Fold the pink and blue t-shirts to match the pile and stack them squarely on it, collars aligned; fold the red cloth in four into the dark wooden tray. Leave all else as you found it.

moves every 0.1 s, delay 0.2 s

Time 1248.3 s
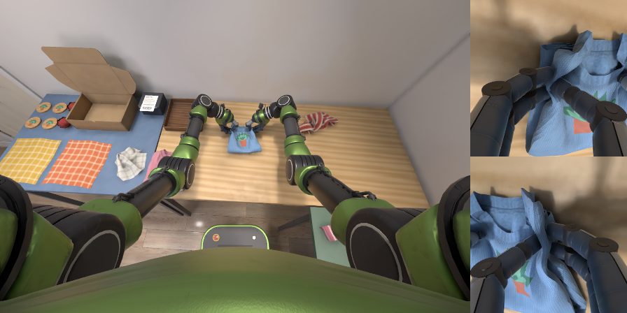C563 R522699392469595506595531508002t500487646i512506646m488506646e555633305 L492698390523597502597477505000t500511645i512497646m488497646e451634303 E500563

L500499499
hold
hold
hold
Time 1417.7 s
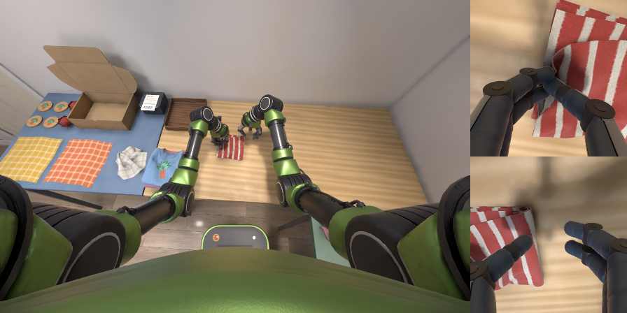C563 R517692378500600500599500488034t500474646i512525647m488525647e548643290 L479700372494600507600506495000t500503646i512497647m488495647e450646283 E500563

L503495506500503499500
L504495508500504499500
L504496508500504500500
L505497508500504500500
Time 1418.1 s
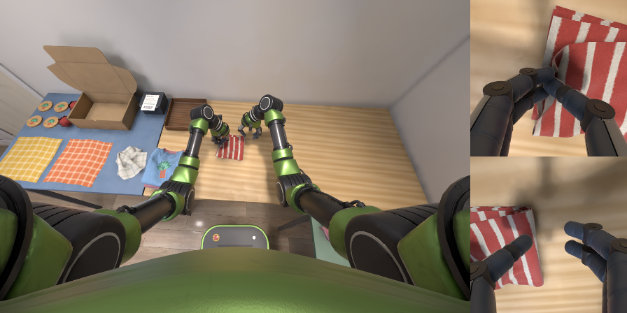C563 R517692378500600500599500488034t500474646i512525647m488525647e548643290 L480699373495600507600506493000t500503646i512497647m488495647e451646285 E500563

L505498508500504500500
L505499508500503500500
L504500509500503500500
L504500509500503501500
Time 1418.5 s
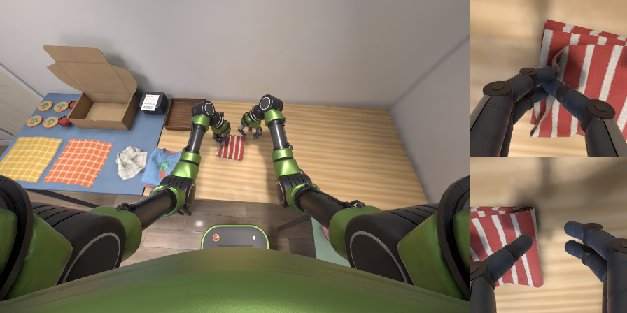C563 R517692378500600500599500488034t500474646i512525647m488525647e548643290 L481699376495600507599505488000t500503645i512497647m488495647e451644288 E500563

L504500509500504501500
L504500507
L504500506500502500500
hold
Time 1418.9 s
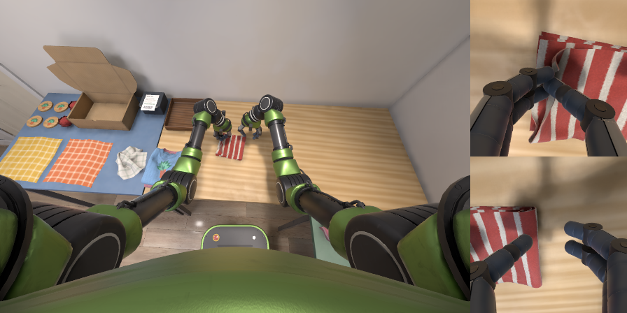C563 R517692378500600500599500488034t500474646i512525647m488525647e548643290 L482699379495600507599506485000t500503645i512497647m488495647e452642292 E500563

hold
L500499500
hold
hold
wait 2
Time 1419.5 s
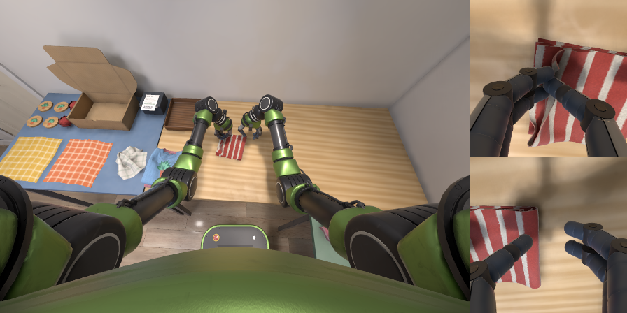C563 R517692378500600500599500488034t500474646i512525647m488525647e548643290 L483699381495600507598506484000t500503645i512497647m488495647e453640294 E500563

hold
L500498499
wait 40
R499499498500501501500 L498500499499502499500
R499499497500502502500 L497501500499503498500t500477485i500518490m500518490
R499499496500503502500 L496500500498503497500t500498495i500500497m500501497
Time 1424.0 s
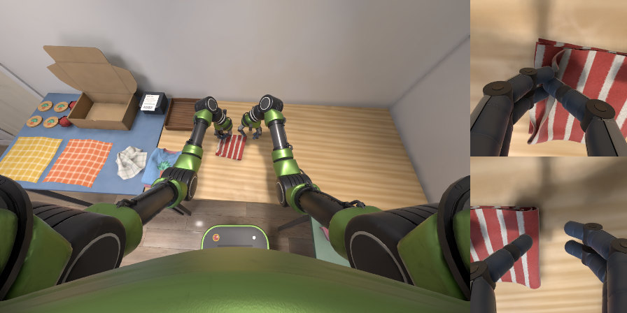C563 R517692378500600500599500488034t500474646i512525647m488525647e548643290 L483699381495600507598506484000t500503645i512497647m488495647e453640294 E500563

R499499496500503502500 L496500500498502497500t500518499i500485499m500484499
R498499497500502502500 L495500500498501497500t500522501i500478500m500483500
R498499497500502502500 L495499500498500496500t500525502i500479501m500478501
R498499497500502502500 L495499500t500513501i500487501m500488501
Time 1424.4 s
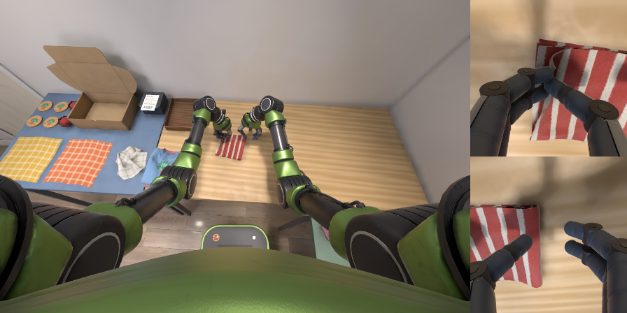C563 R517692377498600500599502486034t500474646i512525647m488525647e548644289 L482699381498600505598503481000t500505643i512495645m488493645e452639296 E500563

R498500496500502502500 L495499500499500496500t500504500i500495500m500495500
R499500496500502502500 L496499500499500496500
R499500496500502502500 L495499501498500496500m500501500
R499499496500503503500 L495499501498500497500
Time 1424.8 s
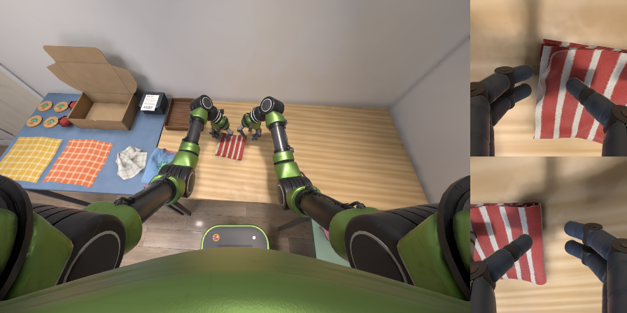C563 R516691376496600500599504483034t500474646i512525647m488525647e548644288 L481699381502600504598499481036t500528645i512475646m488474647e451639297 E500563

R498499496 L495499500498500497500
R498499497500502503500 L495500500498500497500
R498499497500502502500 L496499500499500496500
L497499500499500497500
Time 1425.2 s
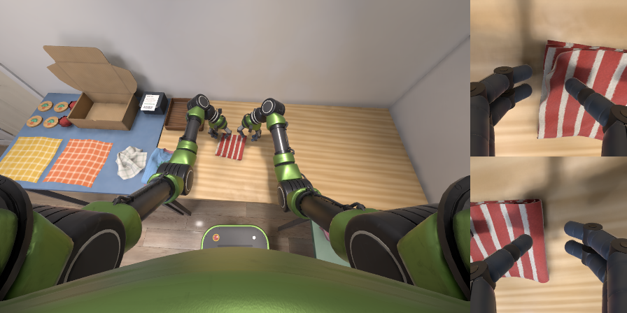C563 R516692375493600500598507481034t500474646i512525647m488525647e549645286 L479699382506600501598495481034t500527645i512475646m488475647e450638298 E500563

hold
hold
hold
R499502499 L499499499
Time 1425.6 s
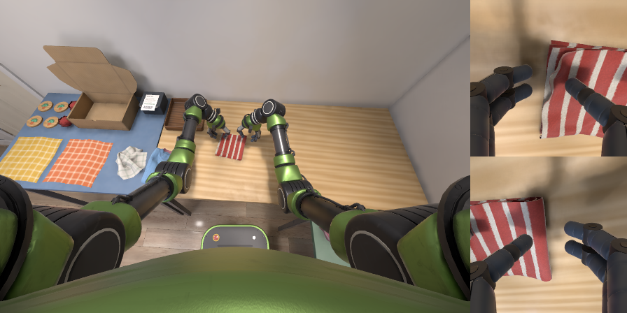C563 R515692375491600500597508479034t500474646i512525647m488525647e549645286 L478699382509600500598491481034t500527645i512475646m488475647e449637299 E500563

R497504499 L499498500500500501500
R495508500501499499500 L498498501
R494510500 L498498501
R495512501501499499500 L498499501500500501500
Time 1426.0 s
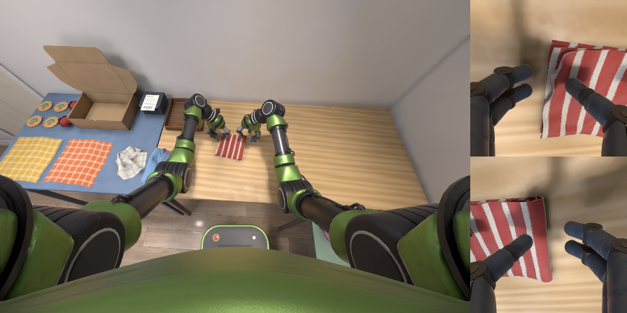C563 R515692375491600500597508479034t500474646i512525647m488525647e549645286 L478699382509600500598492481034t500527645i512475646m488475647e449637299 E500563

R496513500 L498500501500500502500
R498514500500499499500 L499501501
R499513500 L500503500
R500512500 L500505499
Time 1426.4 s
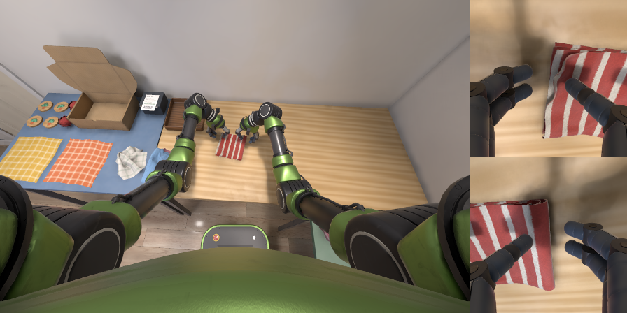C563 R513697375493600500598507480034t500474646i512525647m488525647e548645286 L477699383507600500598493481034t500527645i512475646m488475647e449637300 E500563

R500509500 L500505499
L500503499
hold
R500500499
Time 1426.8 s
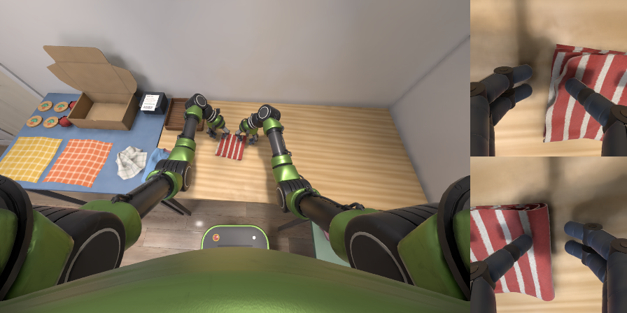C563 R513701376493600500598507481034t500474646i512525647m488525647e548645286 L477701383507600500598494481034t500527645i512475646m488475647e449636300 E500563

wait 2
R500500499 L500500499
R500502499 L500502499
L500504499
R500502499t500500499 L501505499
R500501499 L501506499
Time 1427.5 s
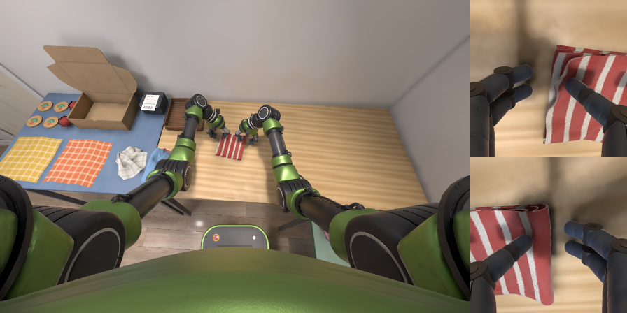C563 R513701376493600500598507481034t500474646i512525647m488525647e548645286 L477701383507600500598494481034t500527645i512475646m488475647e449636301 E500563

R500502499 L501506499
L501506498
R500502500t500500501
R500502500 L500505498i500500501
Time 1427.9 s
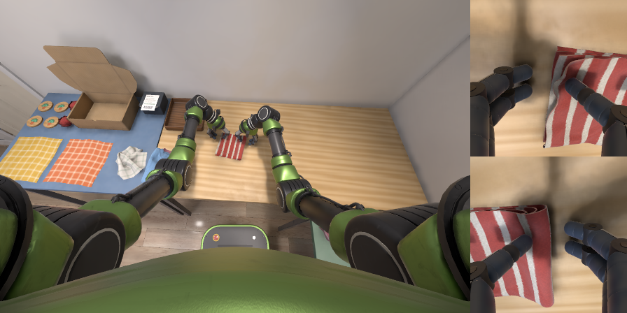C563 R513702376493600500598507481034t500474645i512525647m488525647e548645287 L477703383506600500598494481034t500526645i512475646m488475646e449636301 E500563

R500502500 L500504498
R500502500
R500503500 Lm500499501
hold
hold
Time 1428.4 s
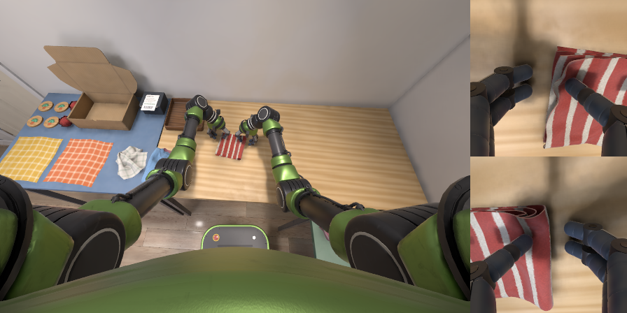C563 R513703376493600500598507481033t500474646i512525646m488525646e548645287 L477703384506600500598494481034t500526645i512475646m488475646e449636302 E500563

hold
R499503500500500501500t500505499i500496500m500496500 L501504498t500495500i500505500m500504500
R498503500t500505500 L503505498500500501500
R497503500500500502500t500505500m500496500 L504505498
R497502499500500502500t500505500i500496500m500496500 L505504497t500495500i500504500m500504500
R497502499500500503500t500505500i500496501m500496501 L504504497500500499500t500496500i500504500
